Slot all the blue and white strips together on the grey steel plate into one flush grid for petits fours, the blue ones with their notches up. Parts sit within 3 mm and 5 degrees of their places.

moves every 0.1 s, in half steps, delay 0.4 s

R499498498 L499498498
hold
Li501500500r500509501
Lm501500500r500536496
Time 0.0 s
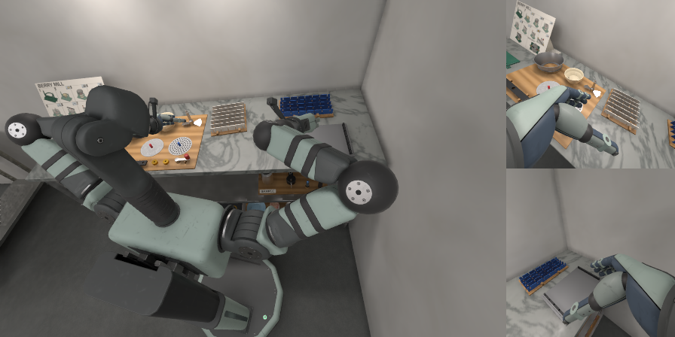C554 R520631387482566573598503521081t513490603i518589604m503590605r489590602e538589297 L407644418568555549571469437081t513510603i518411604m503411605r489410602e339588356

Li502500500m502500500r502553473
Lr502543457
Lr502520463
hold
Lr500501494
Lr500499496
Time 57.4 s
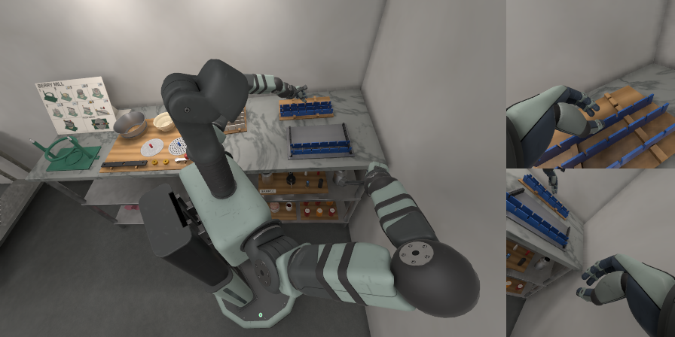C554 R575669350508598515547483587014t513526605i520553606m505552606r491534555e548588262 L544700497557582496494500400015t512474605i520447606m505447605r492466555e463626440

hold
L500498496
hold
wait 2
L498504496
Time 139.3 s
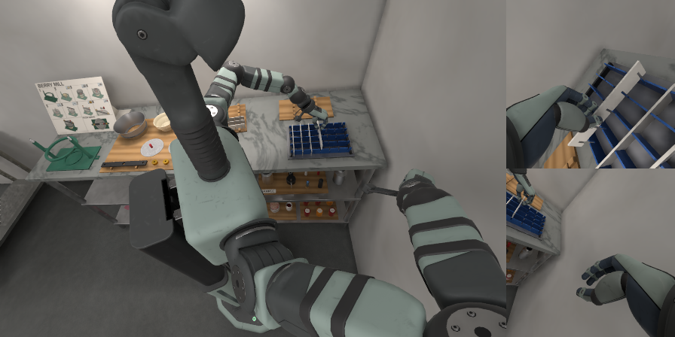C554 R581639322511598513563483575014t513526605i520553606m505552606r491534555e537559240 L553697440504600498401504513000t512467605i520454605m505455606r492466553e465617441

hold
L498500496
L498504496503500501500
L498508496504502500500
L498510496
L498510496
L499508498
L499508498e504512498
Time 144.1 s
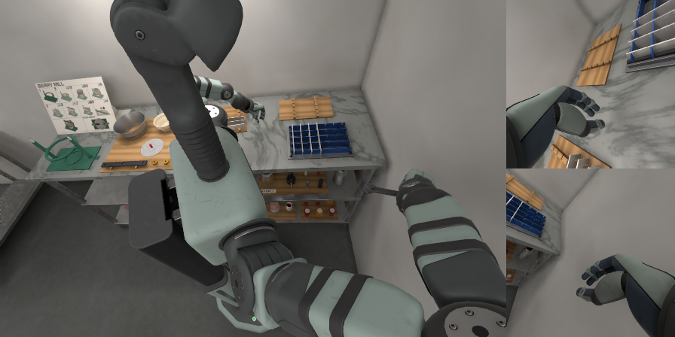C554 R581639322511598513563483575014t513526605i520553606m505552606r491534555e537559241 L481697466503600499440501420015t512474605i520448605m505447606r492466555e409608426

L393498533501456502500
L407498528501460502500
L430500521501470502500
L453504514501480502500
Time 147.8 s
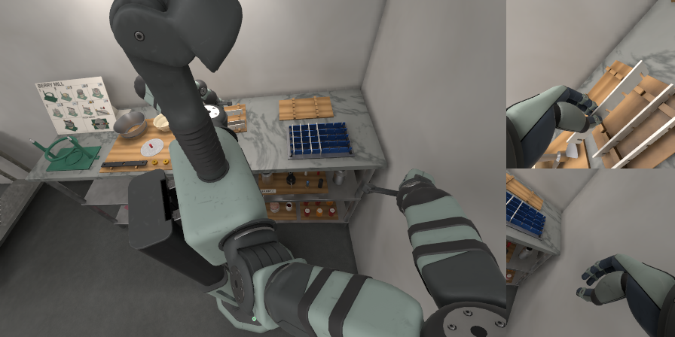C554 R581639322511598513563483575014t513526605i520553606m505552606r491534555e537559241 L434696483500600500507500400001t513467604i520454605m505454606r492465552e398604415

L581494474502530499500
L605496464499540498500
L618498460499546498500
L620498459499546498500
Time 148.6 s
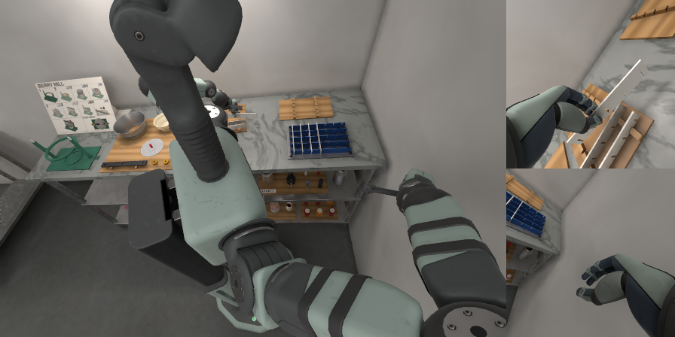C554 R581639322511598513563483575014t513526605i520553606m505552606r491534555e537559241 L456695475501600500477500403001t512467604i520454605m506454606r492465552e402604419

L618498460499546498500
L618498460499546498500
L618496460501546497500
L620496459501546497500
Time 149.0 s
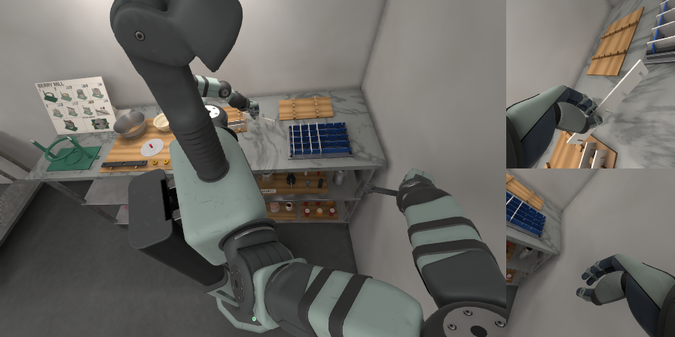C554 R581639322511598513563483575014t513526605i520553606m505552606r491534555e537559241 L481695467502600499447500415001t512467604i520454605m506454606r492465552e410607427

L620498459499546498500
L620498459499546498500
L620498459501546497500
L618498460501544497500
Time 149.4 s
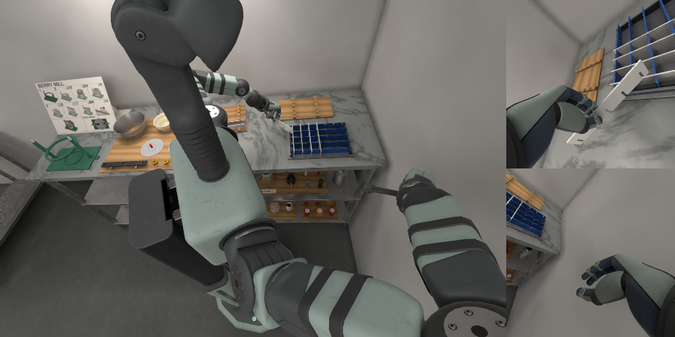C554 R581639322511598513563483575014t513526605i520553606m505552606r491534555e537559241 L507695458503600498422501438001t512467604i520454605m506454606r492465552e424611435

L616498460499544498500
L608498462499542498500
L597500466499538498500
L573504473501528497500
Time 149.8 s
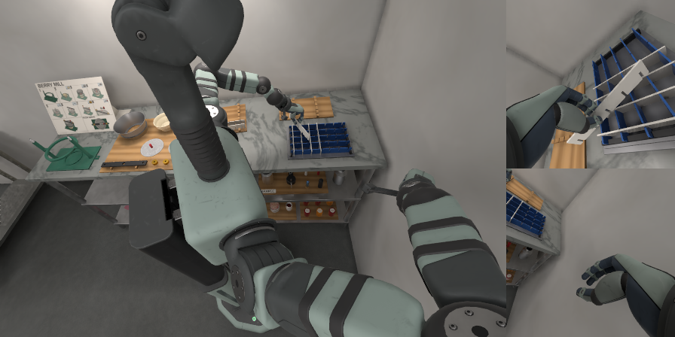C554 R581639322511598513563483575014t513526605i520553606m505552606r491534555e537559241 L535695448503600497404502471001t512467604i520454605m506454606r492465552e449616441

L550508480501520497500
L527510487500512500500
L513508494
hold
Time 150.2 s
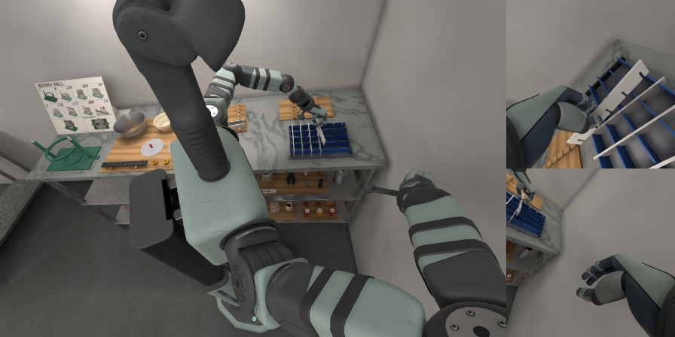C554 R581639322511598513563483575014t513526605i520553606m505552606r491534555e536559241 L555695442503600496400503497001t512467604i520454605m506454606r492465552e465617441

hold
hold
hold
hold
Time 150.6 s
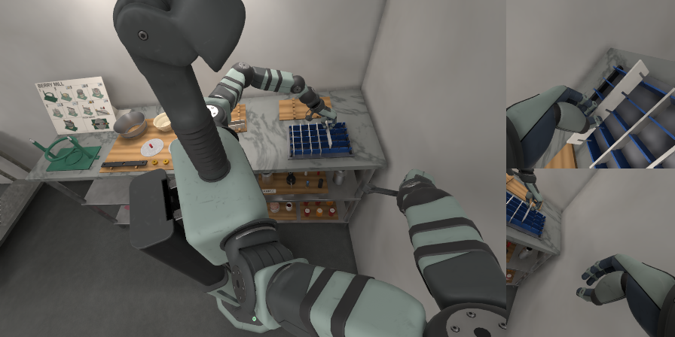C554 R581639322511598513563483575014t513526605i520553606m505552606r491534555e536559240 L563697439503600495400503507001t512467604i520454605m506454606r492465552e474618439

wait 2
L497498499503500496500e496510500
L496500497506500495500
L496502497509500491500
L496500497509500491500
L496502497508500494500
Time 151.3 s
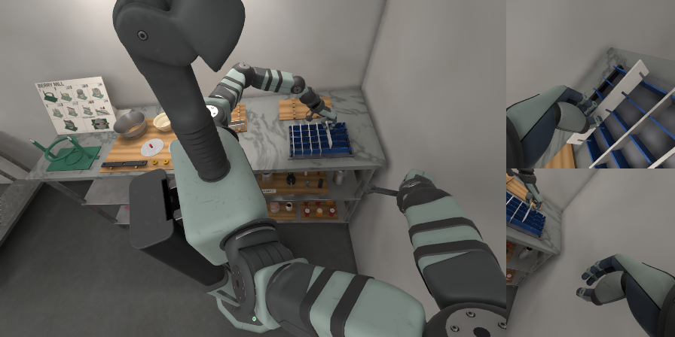C554 R581639322511598513563483575014t513526605i520553606m505552606r491534555e536559240 L563697439503600495400503507001t512467604i520454605m506454606r492465552e474618439

hold
L499502498
L499506498
L498510496
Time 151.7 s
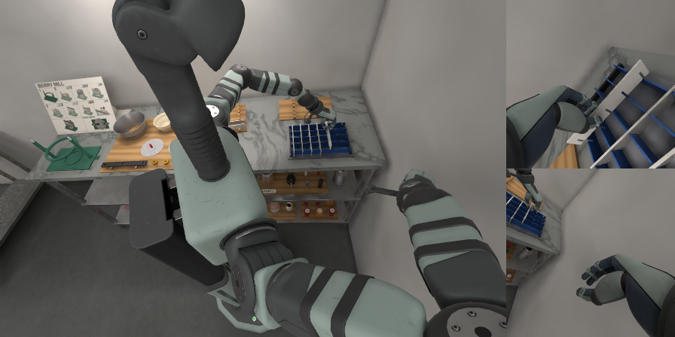C554 R581639322511598513563483575014t513526605i520553606m505552606r491534555e537559240 L563698439508600501401508507001t512467604i520454605m506454606r492465552e471620439

L497510499
L497510499
L499510498
L498510496
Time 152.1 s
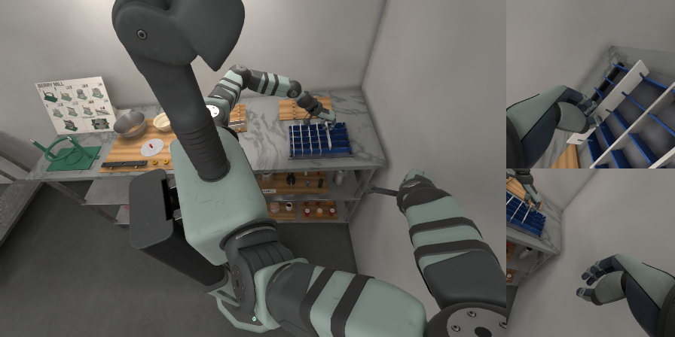C554 R581639322511598513563483575014t513526605i520553606m505552606r491534555e537559240 L563699439509600503401509508001t512467604i520454605m506454606r492465552e471620439

L498508496
L499508498
L499508498
L497508499497500499500
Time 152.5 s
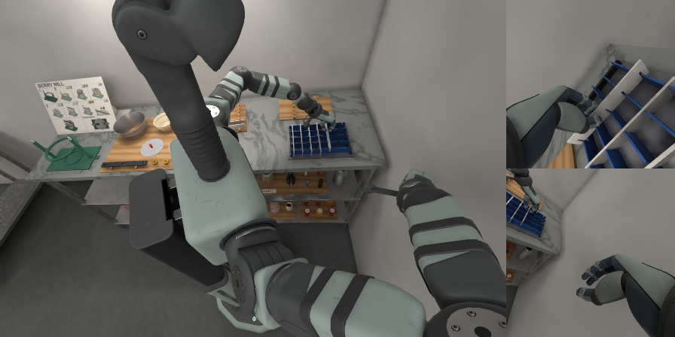C554 R581639322511598513563483575014t513526605i520553606m505552606r491534555e537559240 L563702439509600502401509508001t512467604i520454605m506454606r492465552e471622439

L497508499
L497510499496500500500
L499510498496500500500
L499510498
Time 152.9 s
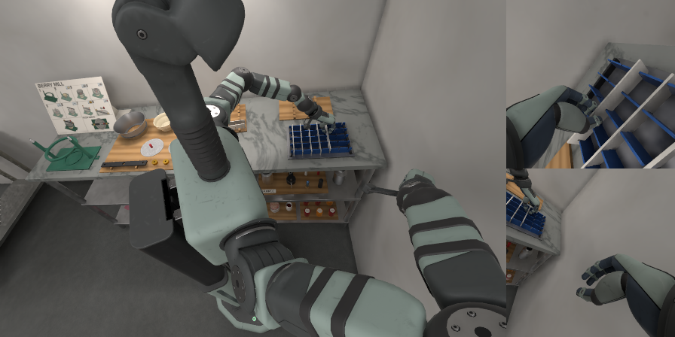C554 R581639322511598513563483575014t513526605i520553606m505552606r491534555e537559240 L563704439509600502401509508001t512467604i520454605m506454606r492465552e472623438

L499510498497500499500
L497508499
L497502499
hold
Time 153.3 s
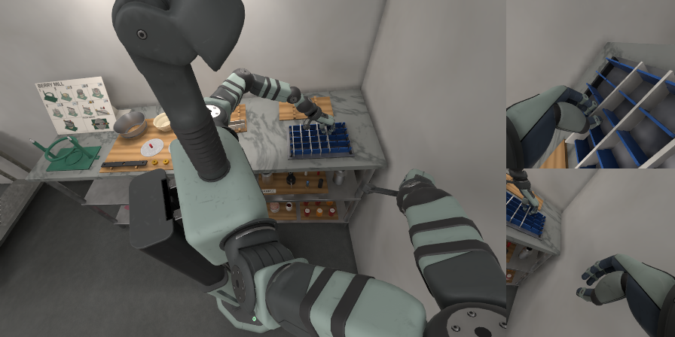C554 R581639322511598513563483575014t513526605i520553606m505552606r491534555e537559240 L563706439509600499401509507001t512467604i520454605m506454606r492465552e473624438

hold
hold
hold
hold
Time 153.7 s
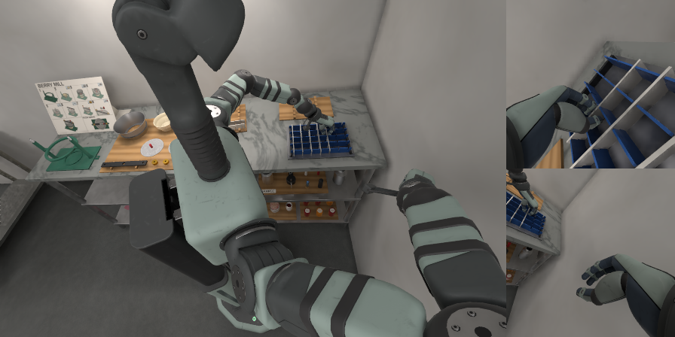C554 R581639322511598513563483575014t513526605i520553606m505552606r491534555e537559240 L563708439510600498401510507001t512467604i520454605m506454606r492465552e473625438

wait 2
L497500499t500499500i500501500
Lt500499500i500501500m500501500
Lt500501500i500499500m500499500
L497498499
L499492498t500502500i500498500m500498500
L499480498t500502500i500498500m500498500
L499462498t500505500i500495500m500494500
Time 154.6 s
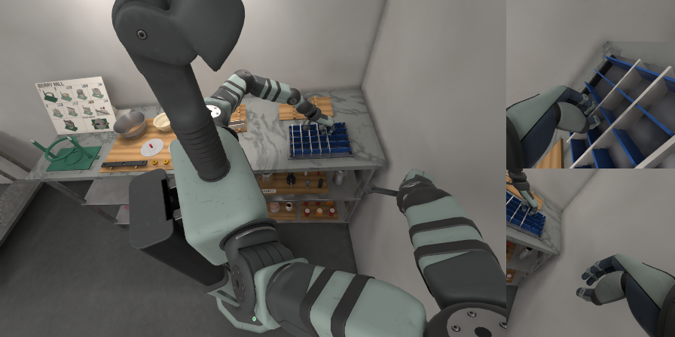C554 R581639322511598513563483575014t513526605i520553606m505552606r491534555e537559240 L562708439510599498401510507001t512467604i520454605m506454606r492465552e473625438

L493448499500498500500r500501502
L473448504500490500500
L447462510498480501500t500502500
L414480520499468503500r500500501
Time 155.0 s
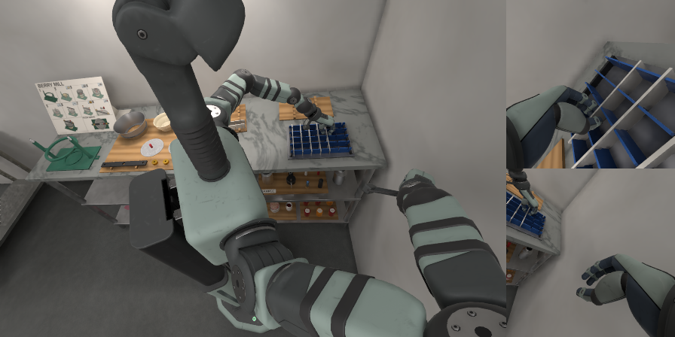C554 R581639322511598513563483575014t513526605i520553606m505552606r491534555e537559240 L562706439510600498401510507005t512469604i520452605m506452606r492465552e473624438

L389492528499458503500m500500499r500500501
L375498532499454503500
L373500532498452501500
L373500532498452501500
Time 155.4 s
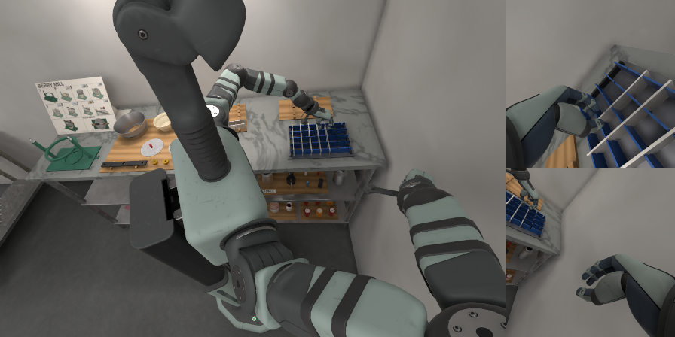C554 R581639321511598513563483575014t513526605i520553606m505552606r491534555e537559240 L557697441509600499400509500014t512473604i520448605m506447606r492466554e465619440

L373498532497452504500
L375498531497452504500
L375498531499452503500e422476469
L373500532499452503500e429472468
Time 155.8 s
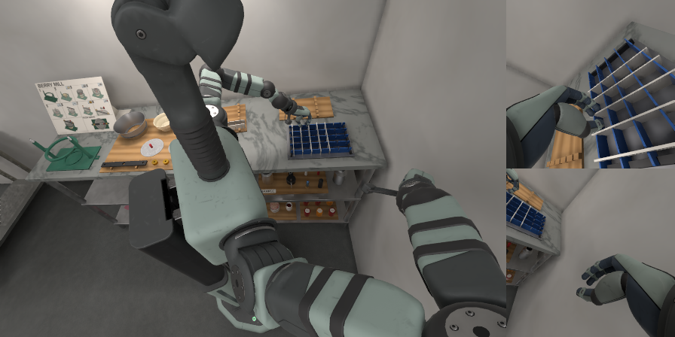C554 R581639322511598513563483575014t513526605i520553606m505552606r491534555e537559240 L533696448508600500405508468014t512474604i520448605m506447605r492466555e443615441

L373498532499452503500
L373498532499452503500
L375498531499452503500
L373500532497452504500
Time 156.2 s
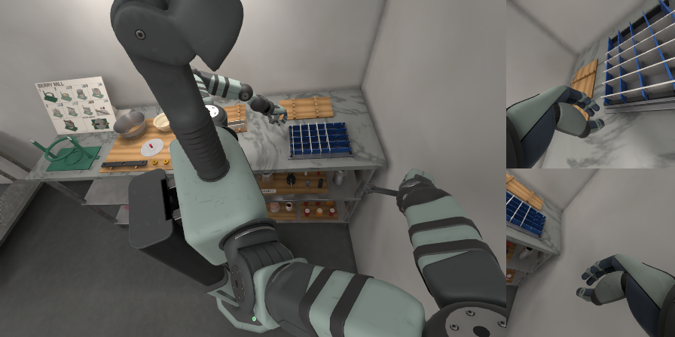C554 R581639322511598513563483575014t513526605i520553606m505552606r491534555e537559241 L507697455506600501422505437014t512474604i520448605m506447605r492466555e424611435

L373498532497452504500
L373498532499452503500
L375498531499452503500
L384498528498456501500
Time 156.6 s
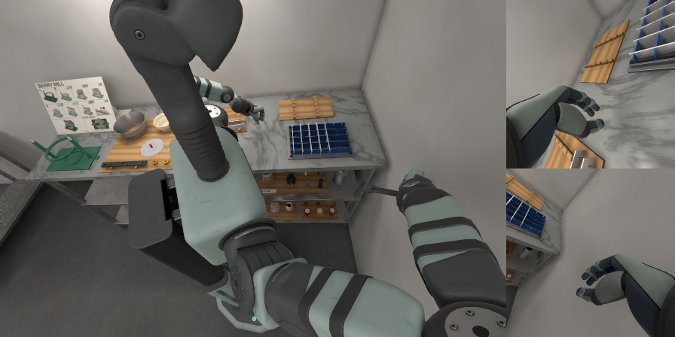C554 R581639322511598513563483575014t513526605i520553606m505552606r491534555e537559241 L480697463504600502448503414014t512474604i520448605m506447605r492466555e410606426

L399498525499462503500
L420500519499470503500
L444504514501478502500
L468514507500488500500
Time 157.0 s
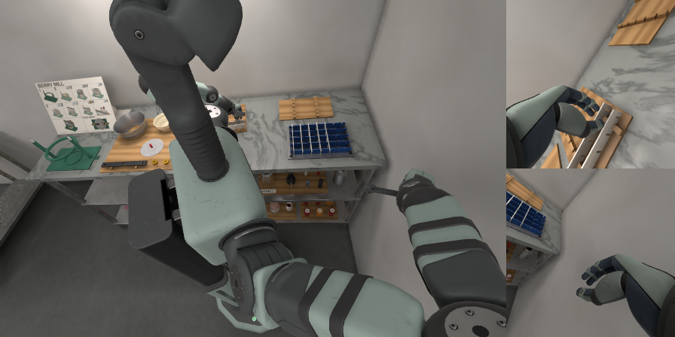C554 R581639322511598513563483575014t513526605i520553606m505552606r491534555e537559241 L454697470501600501481501402014t512474604i520448605m506447605r492466555e401602418

L485522501500494500500
L495520498
L499512498
hold
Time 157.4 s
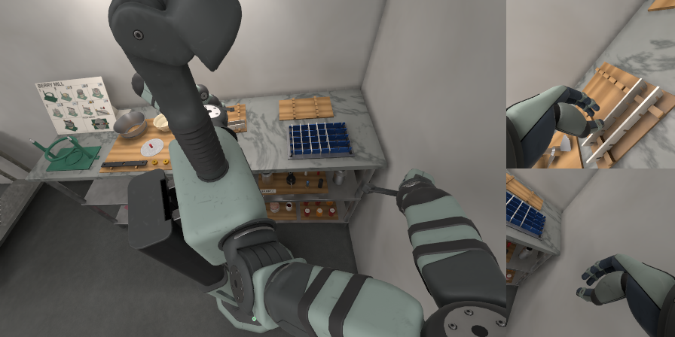C554 R581639322511598513563483575014t513526605i520553606m505552606r491534555e537559241 L437697475500600500504500400014t512474604i520448605m506447605r492466555e398601415

hold
L498498496
hold
hold
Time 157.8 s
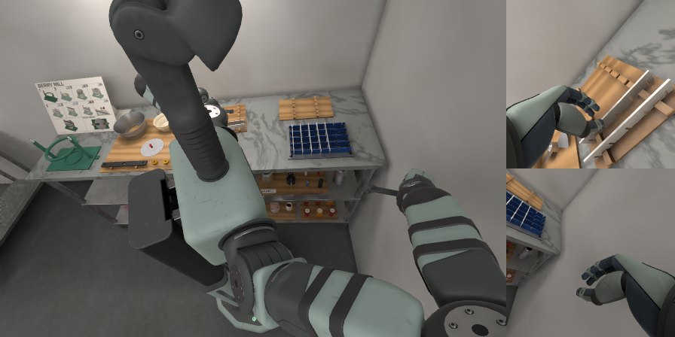C554 R581639322511598513563483575014t513526605i520553606m505552606r491534555e537559241 L435701476500600500506500400014t512474604i520448605m506447605r492466555e399603416

hold
L499502498
L498508496
L498516496
L498522496t500499500i499502500m500501500
L498522496t500496500i499505500m500504500
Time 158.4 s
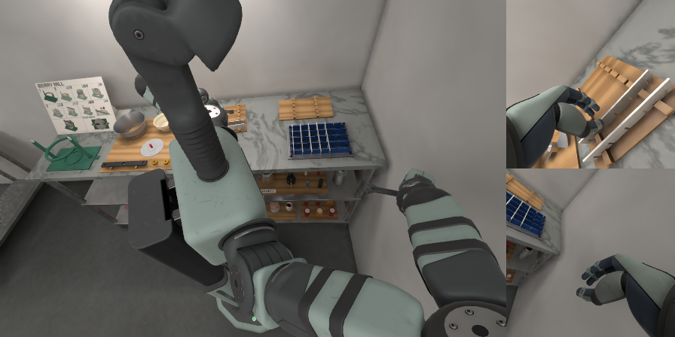C554 R581639322511598513563483575014t513526605i520553606m505552606r491534555e537559241 L435702476500600500506500400014t512474604i520448605m506447605r492466555e399603416

L499514498i500505500
Lt500496500i500506500m500504500
L498500496t500496500i500506500m500504500
Lt500496500i500506499m500505500
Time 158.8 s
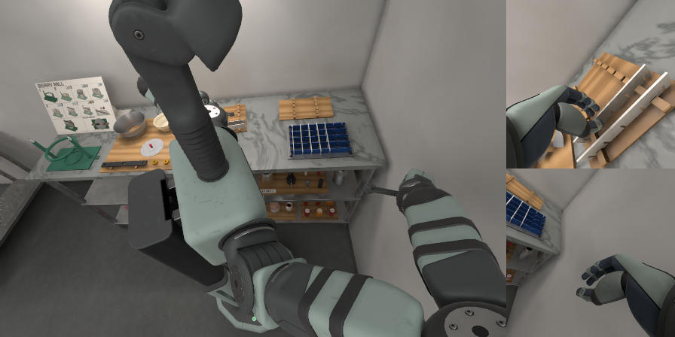C554 R581639322511598513563483575014t513526605i520553606m505552606r491534555e537559241 L435705475500600500506500400013t512473604i520448605m506447605r492466555e400604418

Lt500496500i500504499m500505500
Lt500501500i500501499m500505500
Lt501495498i499503499m499500499
L499498498t501495498r500500498
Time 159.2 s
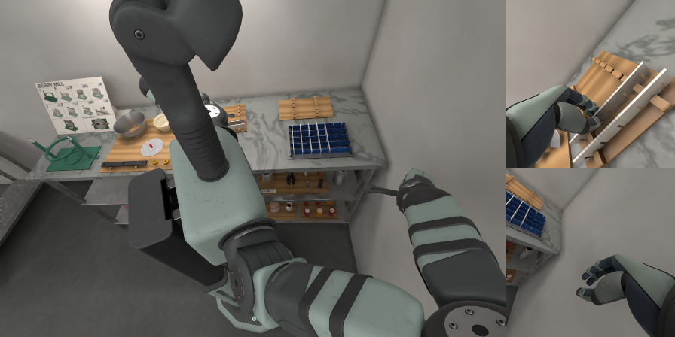C554 R581639322511598513563483575014t513526605i520553606m505552606r491534555e537559241 L435707475500600500506500400003t512469604i520455606m506453605r492466555e401605418

L499490498500498500500t500495499
L499476498t500497499r500500498
L498456496
L498442496t500498499
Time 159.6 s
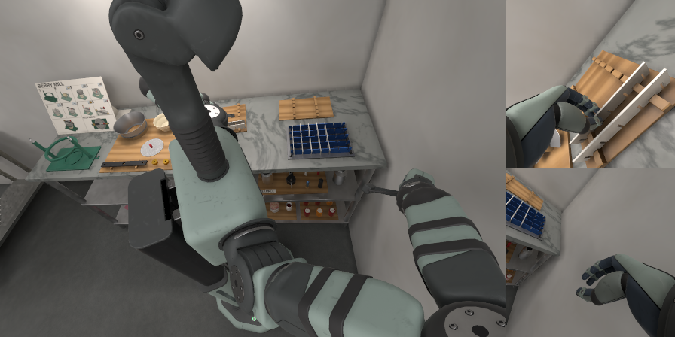C554 R581639322511598513563483575014t513526605i520553606m505552606r491534555e537559241 L435707475500600500506500400000t513469604i521456606m505455605r492466555e401605418

L498448496
L499464498i499502499
hold
hold
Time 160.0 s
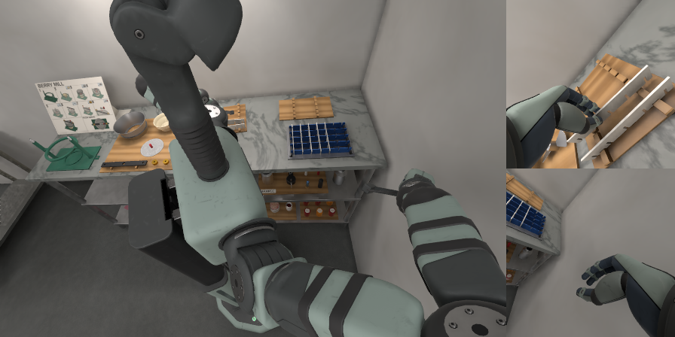C554 R581639322511598513563483575014t513526605i520553606m505552606r491534555e537559241 L435701475500600500507500400000t512468604i520456606m505454605r492466553e399603417

L499498498
hold
hold
L506496495500502500500
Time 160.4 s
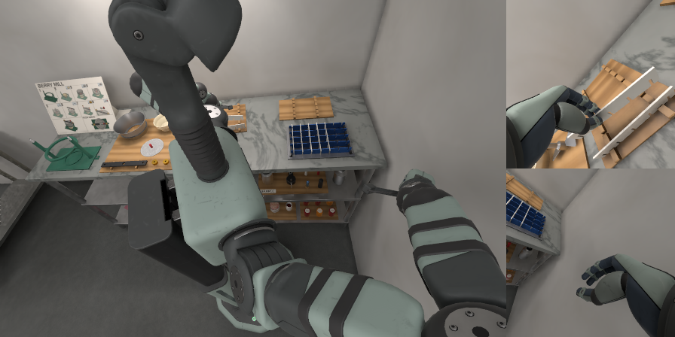C554 R581639322511598513563483575014t513526605i520553606m505552606r491534555e537559241 L435695475500600500507500400001t512469604i520457605m505454605r492466553e397600414

L519494493500508500500
L549492487500516500500
L579494479502526499500
L602496472502534499500
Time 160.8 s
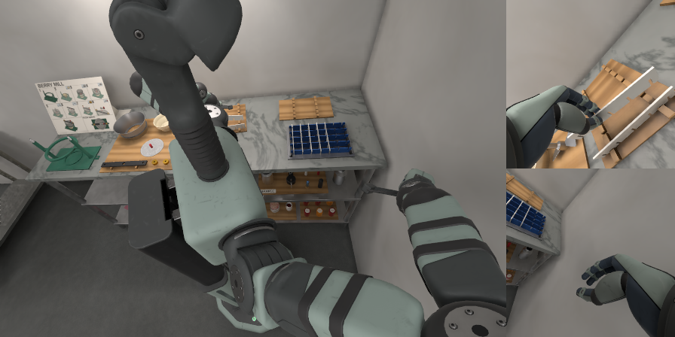C554 R581639322511598513563483575014t513526605i520553606m505552606r491534555e537559241 L435695475500600500507500400001t512469604i520457605m505454605r492466553e397600414

L614496468499536498500
L619498466499538498500
L618498468501538497500
L616498469501538497500
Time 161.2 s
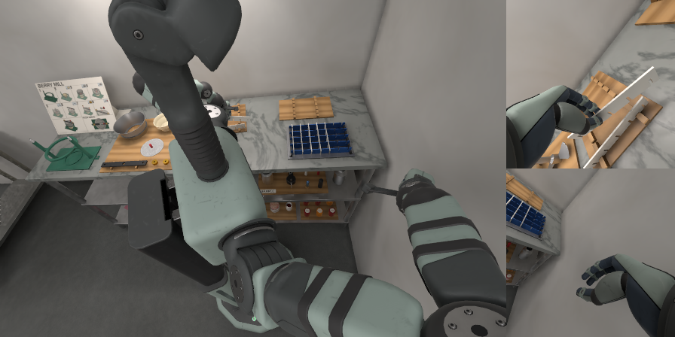C554 R581639322511598513563483575014t513526605i520553606m505552606r491534555e537559241 L447694472500600500493500400001t512469604i520457605m505454605r492466553e399600416

L618498468499538498500
L617498467500538500500
L618498468500538500500
L618498468501538497500
